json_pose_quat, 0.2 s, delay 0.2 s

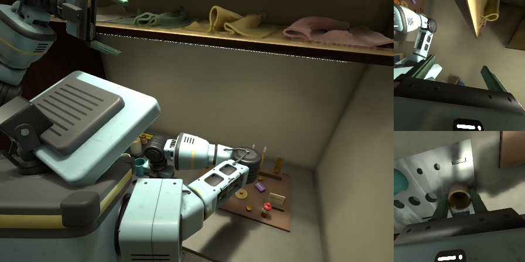R 365 -190 57, 1 0 -100, -36 -93 0, 47. L 355 -129 647, -22 -92 -32, -4 -31 95, 110. Base. Camera -203 -317 734, 82 -2 -57, 0 -100 3
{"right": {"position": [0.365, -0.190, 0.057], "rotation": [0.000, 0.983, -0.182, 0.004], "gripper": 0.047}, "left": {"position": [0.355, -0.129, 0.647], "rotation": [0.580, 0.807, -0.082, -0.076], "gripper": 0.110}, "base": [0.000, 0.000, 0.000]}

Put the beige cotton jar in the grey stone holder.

{"right": {"position": [0.365, -0.190, 0.048], "gripper": 0.040}}
